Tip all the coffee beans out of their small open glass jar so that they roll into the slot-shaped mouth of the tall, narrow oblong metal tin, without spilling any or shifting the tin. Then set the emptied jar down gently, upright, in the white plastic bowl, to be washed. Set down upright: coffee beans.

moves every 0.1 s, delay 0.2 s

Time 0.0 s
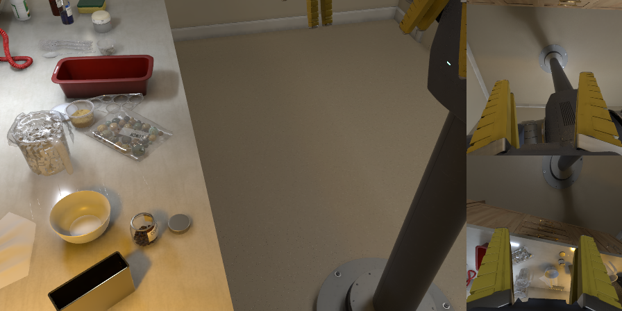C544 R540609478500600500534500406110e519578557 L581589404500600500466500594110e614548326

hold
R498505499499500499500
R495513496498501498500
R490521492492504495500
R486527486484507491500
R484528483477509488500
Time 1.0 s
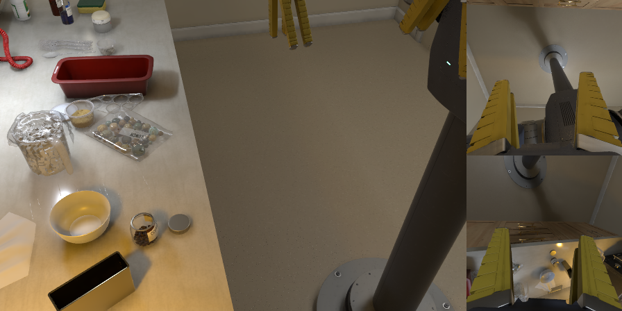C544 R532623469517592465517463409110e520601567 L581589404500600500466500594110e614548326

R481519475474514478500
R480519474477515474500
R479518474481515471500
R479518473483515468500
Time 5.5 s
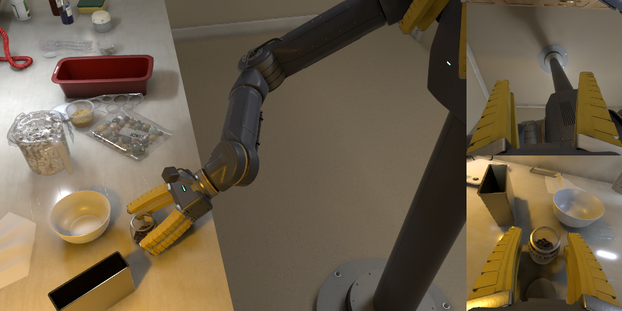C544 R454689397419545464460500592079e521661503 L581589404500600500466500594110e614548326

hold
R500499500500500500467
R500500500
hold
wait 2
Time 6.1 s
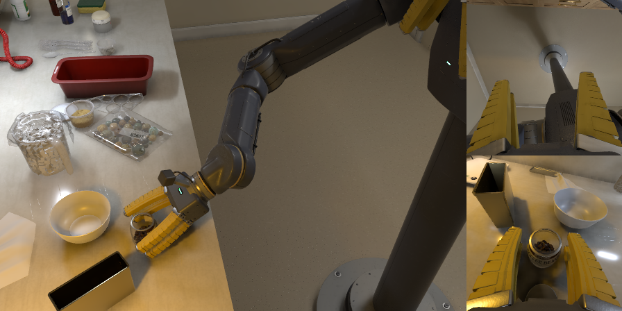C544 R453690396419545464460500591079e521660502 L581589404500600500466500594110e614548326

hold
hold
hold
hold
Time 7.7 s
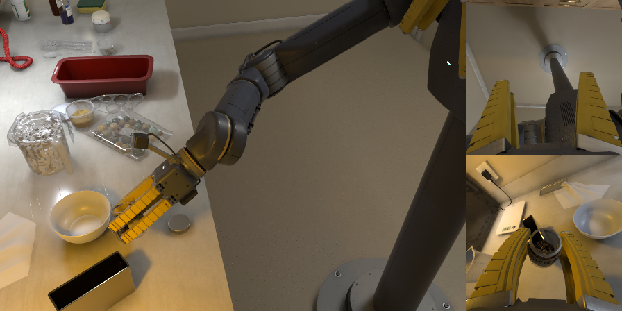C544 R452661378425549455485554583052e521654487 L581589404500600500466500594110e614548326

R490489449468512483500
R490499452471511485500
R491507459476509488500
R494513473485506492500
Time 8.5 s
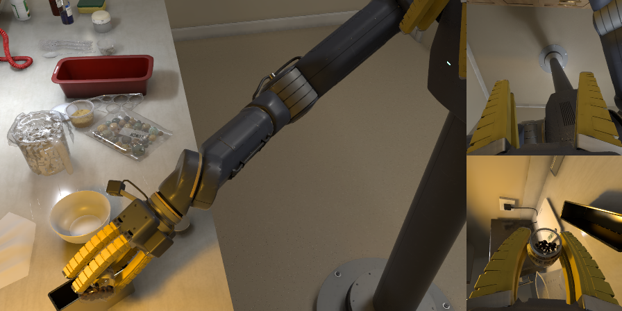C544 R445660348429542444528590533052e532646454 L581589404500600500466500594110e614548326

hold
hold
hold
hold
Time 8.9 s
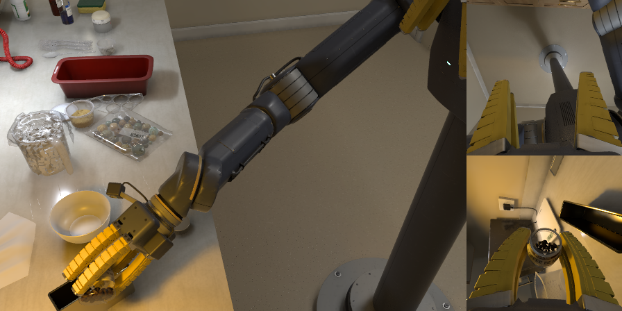C544 R445661348429542444527590533052e533646454 L581589404500600500466500594110e614548326

hold
hold
hold
hold
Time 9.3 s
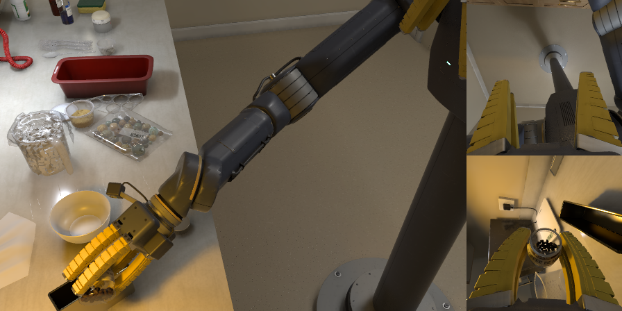C544 R445661348429542444527590533052e533646454 L581589404500600500466500594110e614548326

hold
hold
hold
hold
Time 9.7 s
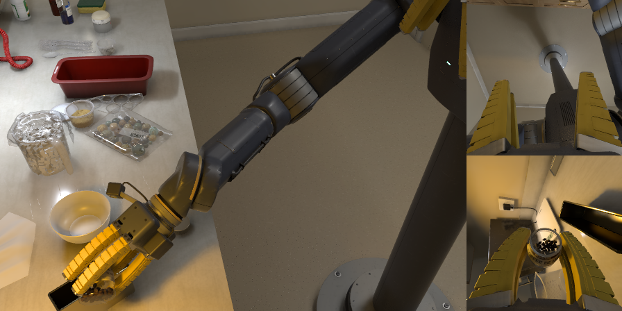C544 R445661348429542444527590533052e533646454 L581589404500600500466500594110e614548326

R500500500497500499500
R499501500493501497500
R499506500490503495500
R498511501487504493500
R498513501485505492500
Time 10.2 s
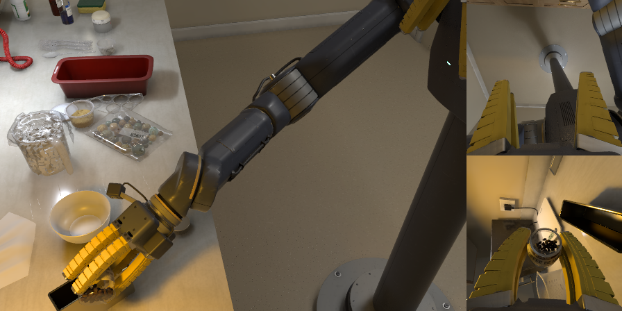C544 R445661348429541442529591529052e533647454 L581589404500600500466500594110e614548326

R496513503484505491500
R497510503484505491500
R496507503483505490500
R497504504483504490500
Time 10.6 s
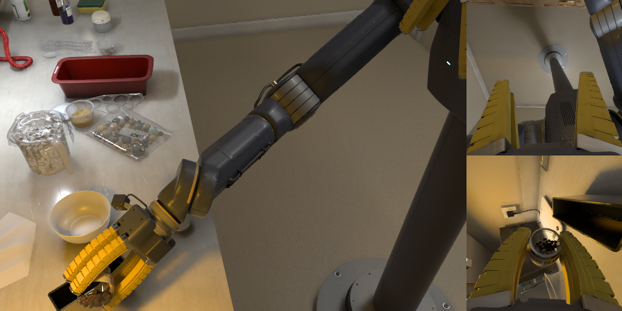C544 R444666348430537439541591509052e535652455 L581589404500600500466500594110e614548326

R497503504483504491500
R498500505484503492500
R499499504485502492500
R498497505486502492500
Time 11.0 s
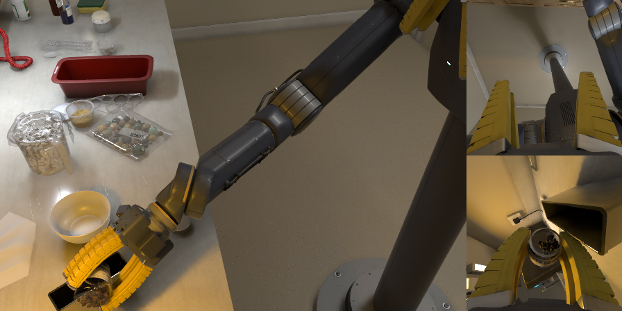C544 R443668350431532435553583485052e536656456 L581589404500600500466500594110e614548326

R499498504488501492500
R499498503489500494500
R499497503489500495500
R500498503490500495500
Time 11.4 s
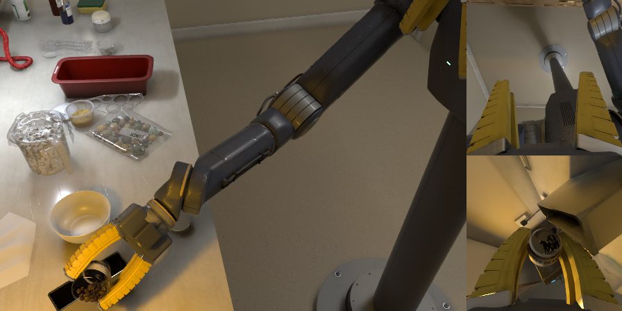C544 R442667352432527431561572468052e537660458 L581589404500600500466500594110e614548326

R500498503490499495500
R500498504490499495500
R499499504490499496500
R500498503490499496500
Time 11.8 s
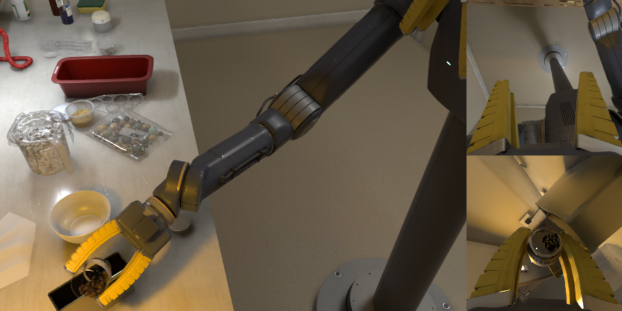C544 R442666353435521427566562458052e537662460 L581589404500600500466500594110e614548326

R500497503489499497500
R500497503489499497500
R500498504490498498500
R500498503490498498500
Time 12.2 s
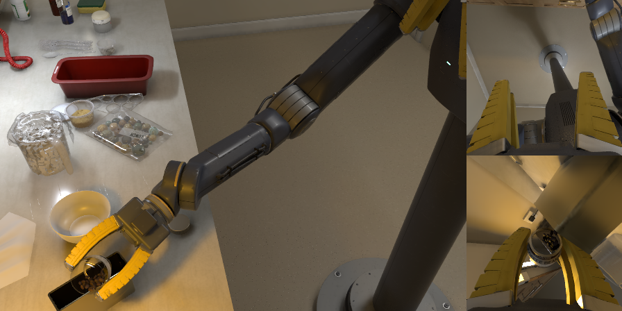C544 R442666354436514424570551450052e537664463 L581589404500600500466500594110e614548326

R500497504489498498500
R500496503489498498500
R500495504490498498500
R501494503490498498500
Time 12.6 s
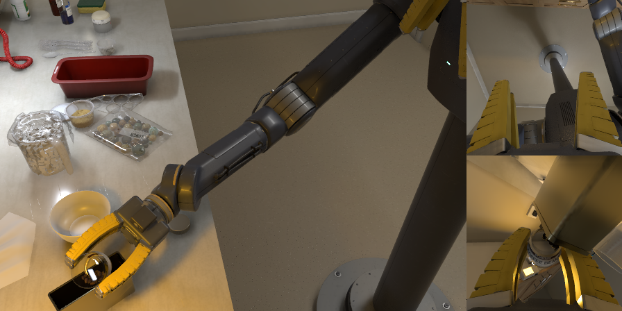C544 R442665355438504421573541445052e535664467 L581589404500600500466500594110e614548326

R501492503489498499500
R501493502490498499500
R501494502492498499500
hold
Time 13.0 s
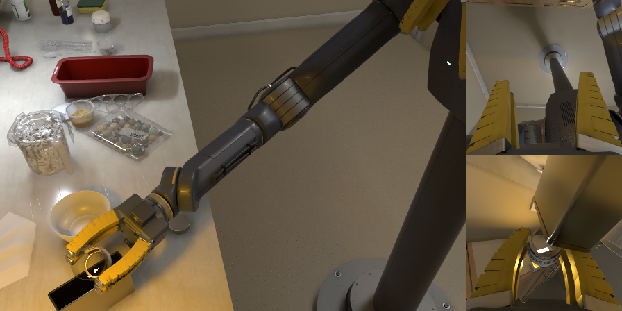C544 R442662357440494420575530442052e532663471 L581589404500600500466500594110e614548326

R500498501
hold
hold
R502492501502500502500
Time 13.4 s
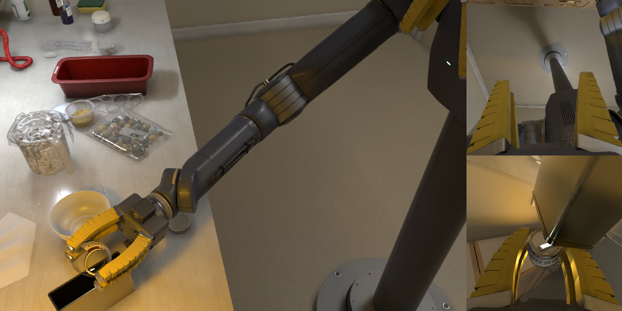C544 R442661357442489419577525441052e531662472 L581589404500600500466500594110e614548326

R503484503505499504500
R505479507512498511500
R507481511519496518500
R509485515524494523500
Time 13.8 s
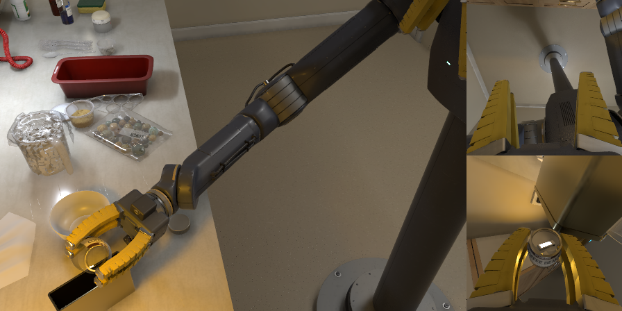C544 R443658358442490419576529442052e531663473 L581589404500600500466500594110e614548326

R510490517526493525500
R511497519527493526500
R511503520528493526500
R510507520528493526500
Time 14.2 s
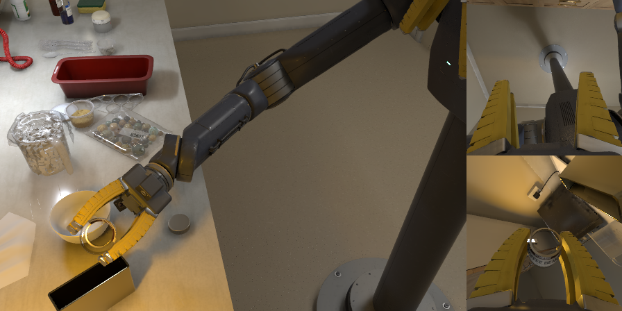C544 R446651362448498414567561458052e523658487 L581589404500600500466500594110e614548326

R509510520529493526500
R509513519529493526500
R508514518528494526500
R507516517528494526500
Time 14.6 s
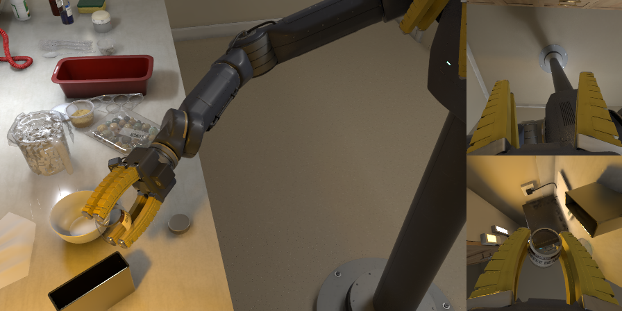C544 R450653371454515412536593497052e514645501 L581589404500600500466500594110e614548326

R507517515528494525500e491469510
R506517514528494525500e493471505
R505518513528494525500
R504519512528494526500
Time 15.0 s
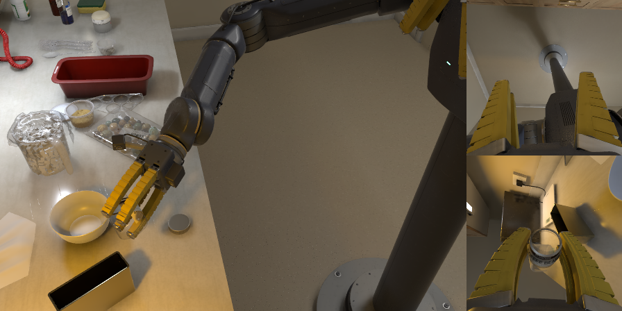C544 R453660378452531418499593536052e509632508 L581589404500600500466500594110e614548326

R504520511528494525500
R504521510528494525500
R504521509528494526500
R502522508528494526500
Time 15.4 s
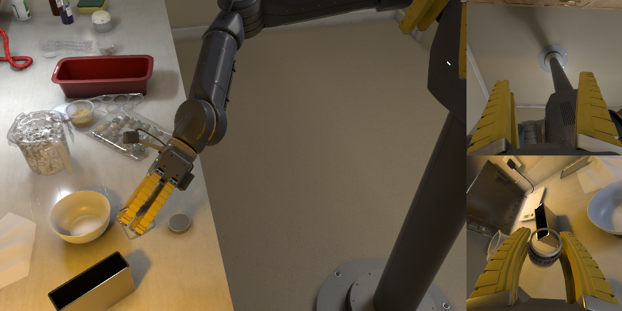C544 R455667383445543428464565567052e507623508 L581589404500600500466500594110e614548326

R501524507527495525500
R501527505521496520500
R501531504514497513500
R500529503507498506500
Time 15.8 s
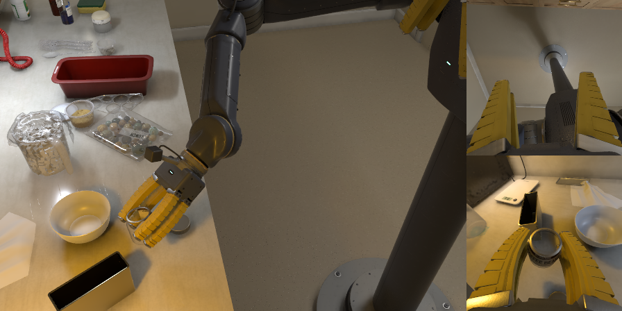C544 R456675387435546439443525579052e507618502 L581589404500600500466500594110e614548326

R499521501503500502500
R499515500
R500510499500500500514
R500506500
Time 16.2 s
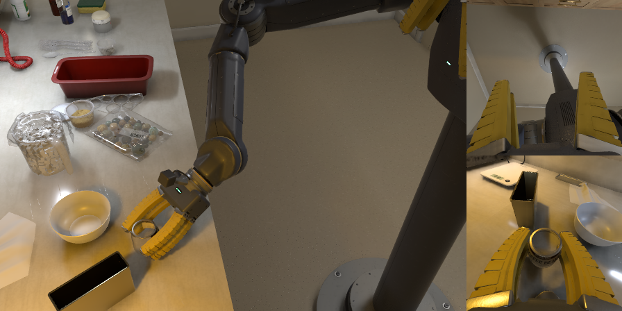C544 R456688388430545445438500579052e509624498 L581589404500600500466500594110e614548326

R500502500
hold
hold
hold
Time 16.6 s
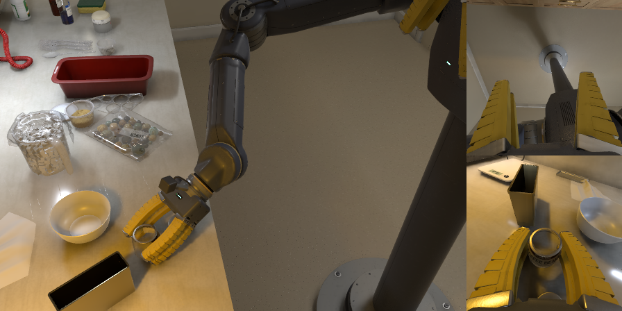C544 R456690388430545445438500579052e509626497 L581589404500600500466500594110e614548326

hold
hold
R500494500
R499487500
R499479499
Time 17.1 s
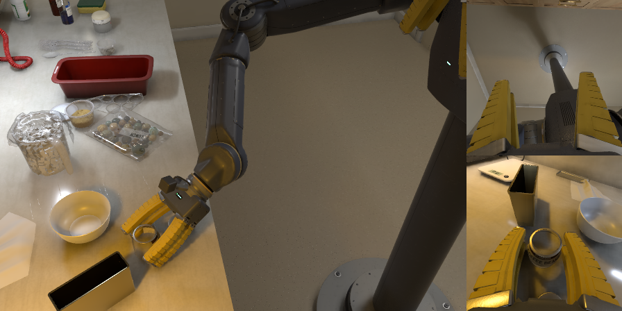C544 R456690388430545445438500579068e509626497 L581589404500600500466500594110e614548326

R499477499
R499478499
R499485500
R499492500
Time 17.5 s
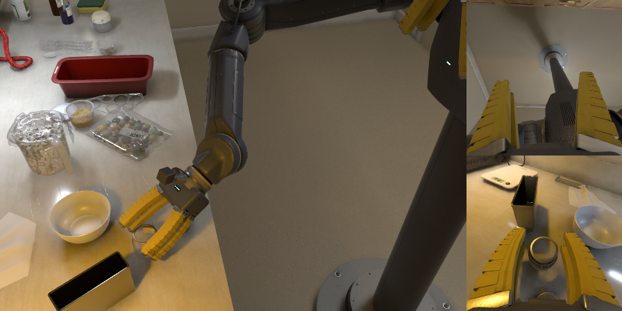C544 R456683388430545445438500579068e508621498 L581589404500600500466500594110e614548326

hold
hold
R500500500500500500461
hold
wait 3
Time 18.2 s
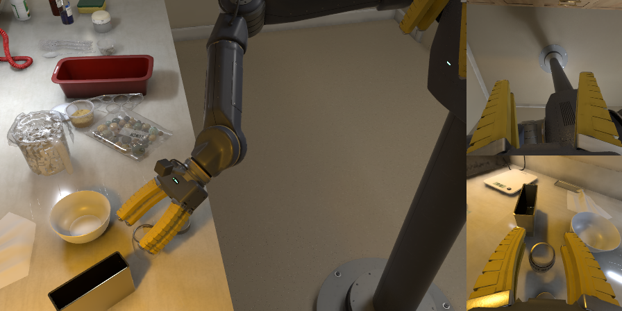C544 R455679388430546445438500579068e508618499 L581589404500600500466500594110e614548326

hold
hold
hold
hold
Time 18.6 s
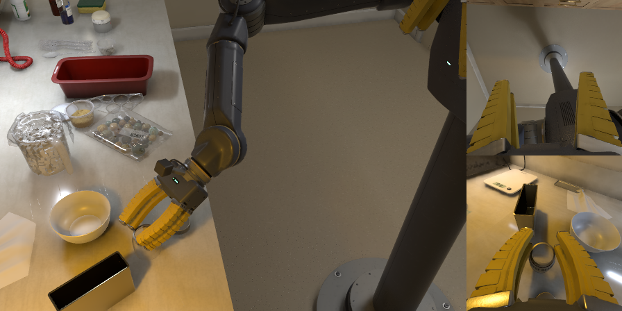C544 R455679388430545445438500579037e508618499 L581589404500600500466500594110e614548326

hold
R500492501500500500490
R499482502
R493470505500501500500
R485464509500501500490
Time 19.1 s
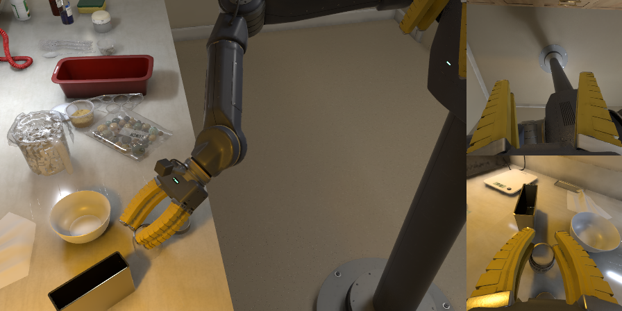C544 R455678388430545445438500579035e508617499 L581589404500600500466500594110e614548326

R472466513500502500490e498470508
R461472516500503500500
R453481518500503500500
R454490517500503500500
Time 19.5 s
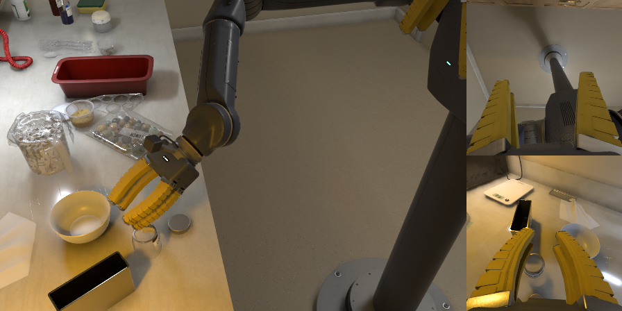C544 R451667390429545446439500579039e507607502 L581589404500600500466500594110e614548326

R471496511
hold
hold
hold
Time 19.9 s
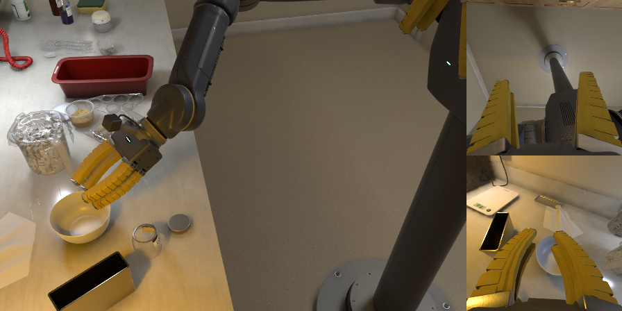C544 R433660397427545449443500582031e507603502 L581589404500600500466500594110e614548326

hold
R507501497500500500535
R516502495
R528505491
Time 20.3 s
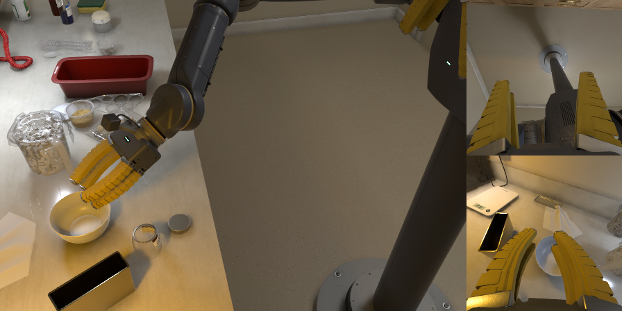C544 R433660397427545449443500582031e507603502 L581589404500600500466500594110e614548326

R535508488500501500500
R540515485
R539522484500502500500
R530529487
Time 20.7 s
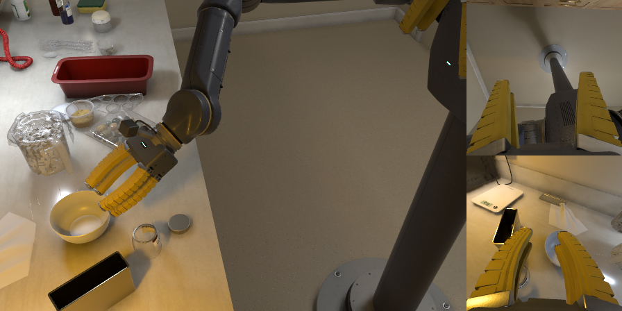C544 R443662394427545449443500582051e507605502 L581589404500600500466500594110e614548326

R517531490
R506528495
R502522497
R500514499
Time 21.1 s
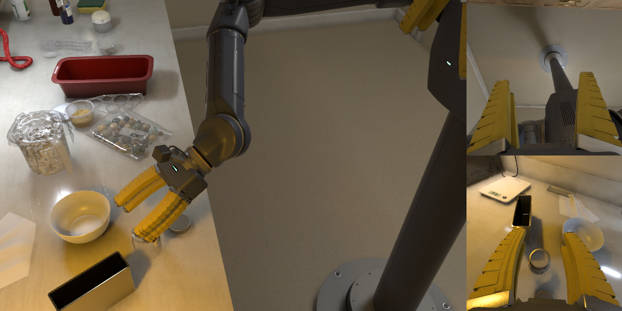C544 R455672389426545451445500583067e507613498 L581589404500600500466500594110e614548326

R499511500
R499506500
hold
hold
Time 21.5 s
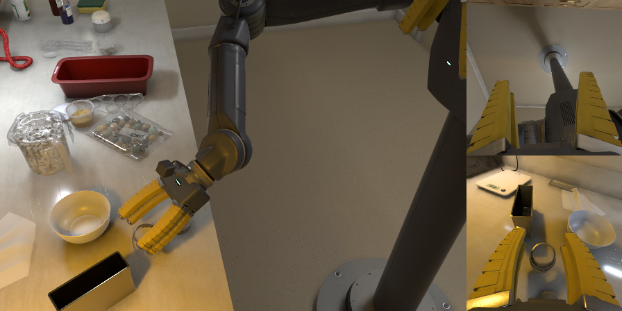C544 R455679388426545451445500583067e508618496 L581589404500600500466500594110e614548326

R500500500500500500462
hold
hold
hold
hold
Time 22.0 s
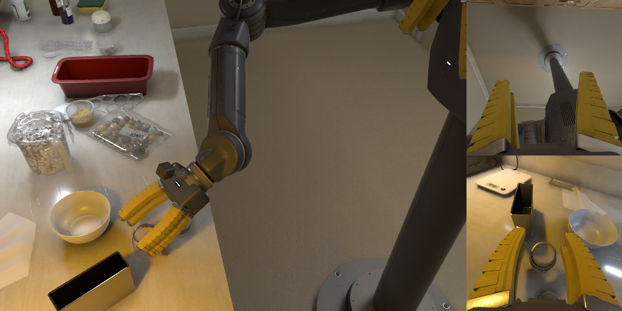C544 R455680388426545451445500583067e508619496 L581589404500600500466500594110e614548326

hold
hold
hold
hold
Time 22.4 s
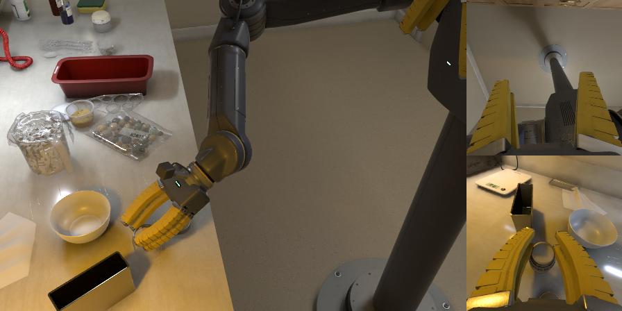C544 R455680388426545451445500583037e508619496 L581589404500600500466500594110e614548326

hold
R500494501500500500490
R499487502
R496476504
R492471505e497474506
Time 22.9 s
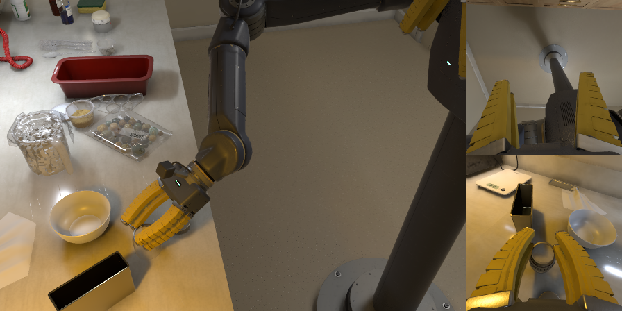C544 R455678388426545450445500583037e508619496 L581589404500600500466500594110e614548326

R482468509e497471507
R472469512500501499500e498474508
R462476516500502499500
R457483516
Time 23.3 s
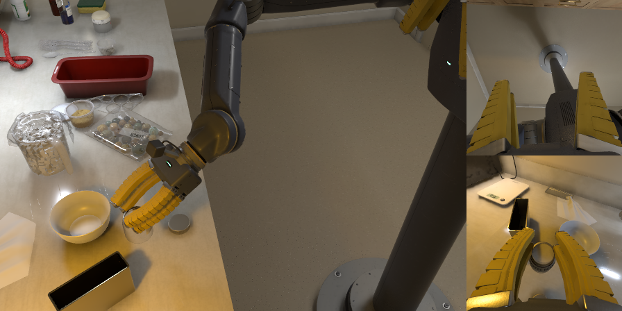C544 R450667391426545451445500583036e507610499 L581589404500600500466500594110e614548326

R456491516500501501500
R457495515500502500500
R462500513
R469501510
